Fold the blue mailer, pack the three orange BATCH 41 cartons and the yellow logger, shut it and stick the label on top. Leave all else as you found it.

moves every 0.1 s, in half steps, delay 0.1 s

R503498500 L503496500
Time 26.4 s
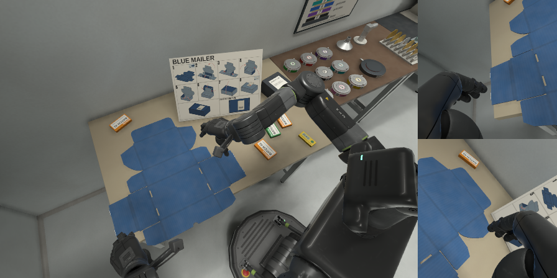C559 R505668344500600500428500569096t515488623i521606624m504606625r487607622l472604602e583635378 L452675258500600500572500431096t515512623i521394624m504394625r487393622l472396602e487679187

R504492499 L504492499
R504476499501500502500e507470492 L504478499501500502500e506472488
R506458498e513444487 L504460499e511448481
R506444498e518430484 L505444496e511430479
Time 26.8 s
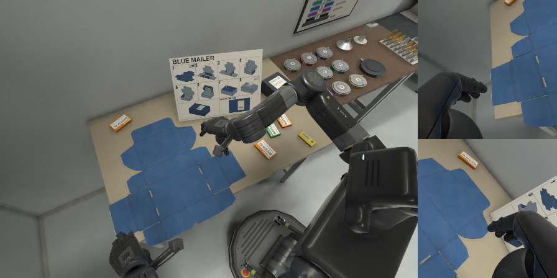C559 R505665344500600501428499569096t515488623i521606624m504606625r487607622l472604602e583633378 L451672258500600501572501431096t515512623i521394624m504394625r487393622l472396602e487677186

R506442498e513434485 L506440498e506426482
R501448502e511442484 L501448502e506434488
R501452502e509444485 L500450503e507438489
R501456502e510446487 L501454502e507442489
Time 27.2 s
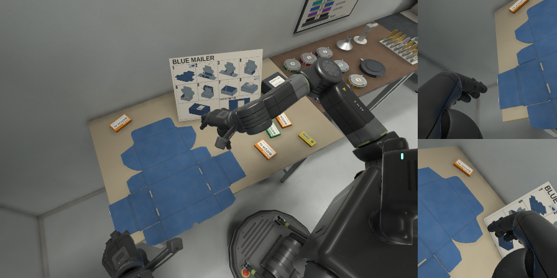C559 R506653343499600501428499569096t515488623i521606624m504606625r487607622l472604602e587619375 L452661258500600501572501431096t515512623i521394624m504394625r487393622l472396602e489662183

R503458500e509448488 L503456500e507446489
R503462500e507454489 L503460500e507452492
R501462502e506456488 L501460502e505452494
R501466502e505458491 L501464502e505452494
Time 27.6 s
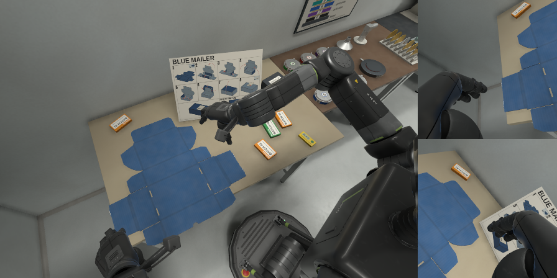C559 R506645344500600501428499569096t515488623i521606624m504606625r487607622l472604602e589608372 L452652258500600501572501431096t515512623i521394624m504394625r487393622l472396602e490650181

R501474502e504464492 L501472502e508456491
Re502474493 L501486502499500498500e508468491
R501496502499500498500 Le505484494
hold
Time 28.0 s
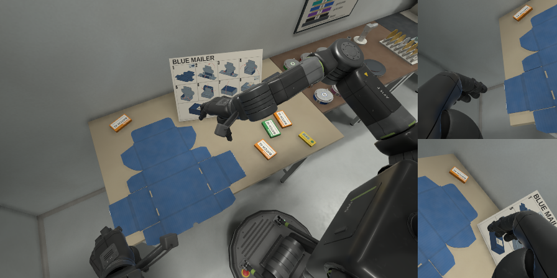C559 R505641344499600501428499569096t515488623i521606624m504606625r487607622l472604602e590600371 L451648258500600500572500431096t515512623i521394624m504394625r487393622l472396602e491642179

hold
hold
hold
B500502498
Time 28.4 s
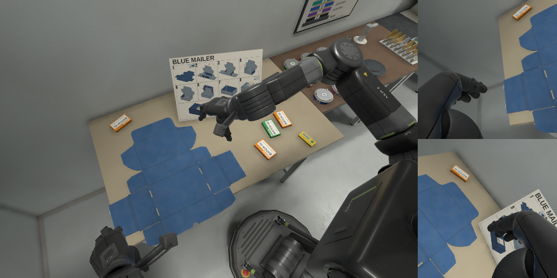C559 R505642344501600500428500569096t515488623i521606624m504606625r487607622l472604602e590600371 L451648258501600500572500431096t515512623i521394624m504394625r487393622l472396602e491641179

B501508492
B502519482
B504531471
B506540462
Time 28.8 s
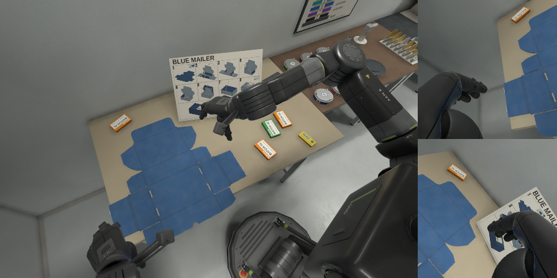C559 R505641345500600500430500572096t515488623i521606624m504606625r487607622l472604602e589600368 L448647261500600500570500428096t515512623i521394624m504394625r487393622l472396602e486641179

B507547456
B508552452
B508554450
B508553450
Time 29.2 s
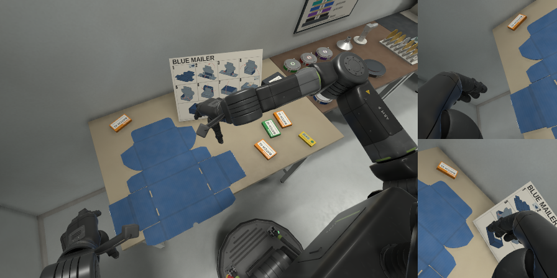C559 R499641343500600500441500580096t515488623i521606624m504606625r487607622l472604602e587600357 L432648268500600500559500420096t515512623i521394624m504394625r487393622l472396602e461641183

B508549453
B507543458
B505534467
B503525477
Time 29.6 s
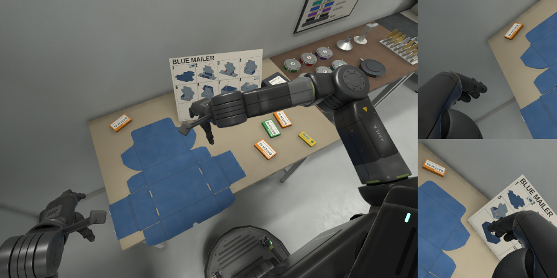C559 R494641344501600500452500588096t515488623i521606624m504606625r487607622l472604602e584600345 L417648279501600500548500412096t515512623i521394624m504394625r487393622l472396602e434641191

B502514487
R506496498501500502500
hold
R506498501
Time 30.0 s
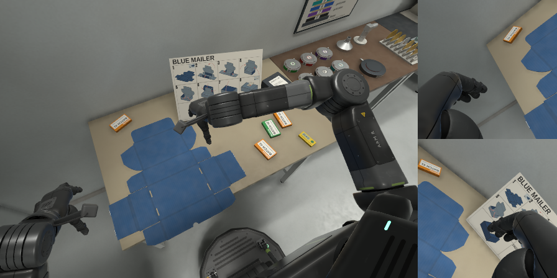C559 R494641344500600500455500589096t515488623i521606624m504606625r487607622l472604602e583600342 L414648282501600500545500411096t515512623i521394624m504394625r487393622l472396602e425641194

hold
hold
hold
hold
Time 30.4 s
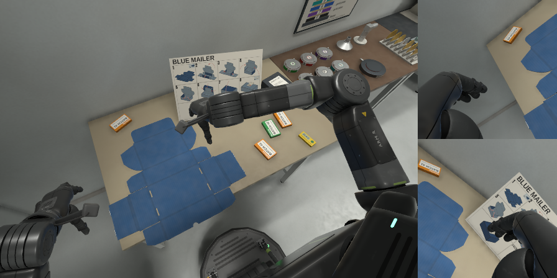C559 R494641345500600500455500589096t515488623i521606624m504606625r487607622l472604602e582600342 L415648282500600500545500411096t515512623i521394624m504394625r487393622l472396602e426641194

hold
R504498499
Lt500503499i500496498m500499499
L502498499t499510495i500489494m500492496r500496498l500498499
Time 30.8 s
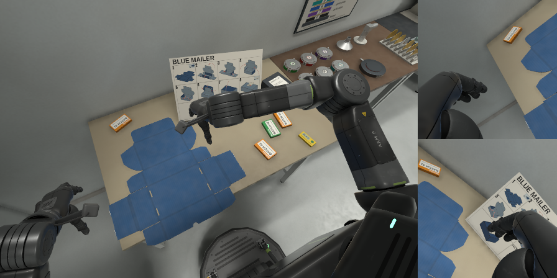C559 R494641344500600500455500589096t515488623i521606624m504606625r487607622l472604602e583600342 L415648282500600500545500411096t515512623i521394624m504394625r487393622l472396602e425641194

Lt499517490i500483489m500488492r500492495l499493495
Lt501519487i500479485m500481487r500483489l499487490
Lt502514489m500487490r500481486l499486488
Lt500508493i500491492m500490493r500487490l498486486
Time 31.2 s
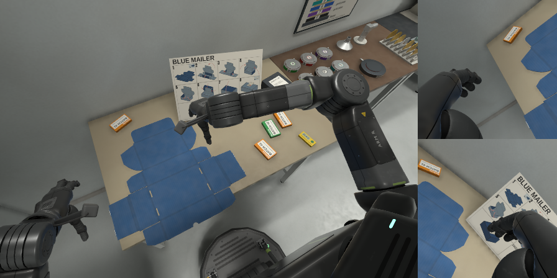C559 R494642344500600500455500589096t515488623i521606624m504606625r487607622l472604602e582600342 L414648282501600500545500411096t515531612i521376612m504378615r487380614l471387596e425641194

Lt501503496m500494495r500493494
Lt498501498r500497497
Lt500500499l499497497
Rt500497499i500504498m500501499
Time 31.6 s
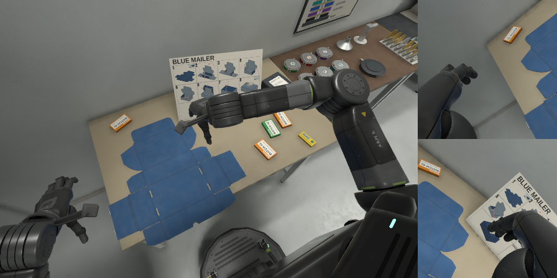C559 R494642344500600500455500589096t515488623i521606624m504606625r487607622l472604602e582600342 L414648282500600500545500411096t515536606i521370607m504370608r487370605l470377585e425641194

Rt499490495i500512494m500508496r500504498l500502499
Rt499483490i500519488m500516490r500508495l499507495
Rt502481486i500520486m500517488r500517488l499513490
Rt500486488i500514487m500515488r500519486l499514488
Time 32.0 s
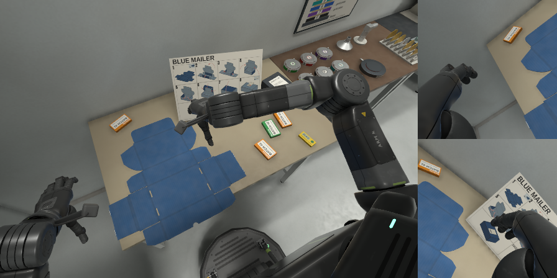C559 R494642344500600500455500589096t514474616i521619617m504618618r487613618l472608600e582600342 L414648282500600500545500411096t515536606i521370607m504369608r487369604l469375583e425641194

Rt500492493m500510492l498514486
Rt499497497r500508494
Rt500499499
Rl499503497
